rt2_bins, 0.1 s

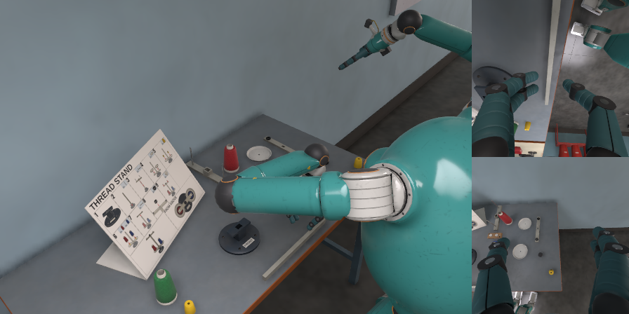R 538 -290 433, 70 14 -70, 20 -98 0, 126, tips 0 -75 146, 12 74 147, -12 74 147. L 298 158 108, -5 21 -98, -97 -23 0, 38, tips 0 29 146, 12 -27 147, -12 -27 147. Base. Camera -363 830 1088, 66 -44 -61, -58 -81 -5

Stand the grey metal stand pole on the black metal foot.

0 128 128 128 128 128 128 0 128 128 128 128 128 128 128 128 128 127 128 122 130 129 128 178 128 128 128 128 128 128 128 128 128 128 128 128
